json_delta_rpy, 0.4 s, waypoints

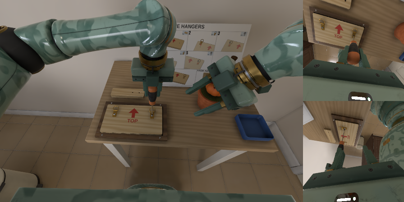R 347 -113 235, 5 59 -80, -93 -27 -25, 56. L 415 5 192, 2 0 -100, 0 -100 0, 29. Base. Head 1 54. Camera 140 2 515, 59 1 -80, 2 -100 0

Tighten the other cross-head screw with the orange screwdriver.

{"right": {"position": {"x": 0.3, "y": -0.1, "z": 0.0}}, "left": {"position": {"x": 1.6, "y": 4.1, "z": -5.5}, "rotation": {"roll": 0.4, "pitch": 0.5, "yaw": -48.9}, "grip": 0.00}, "base": {"forward": 0.1, "left": 0.0, "turn_left": 0.0}}
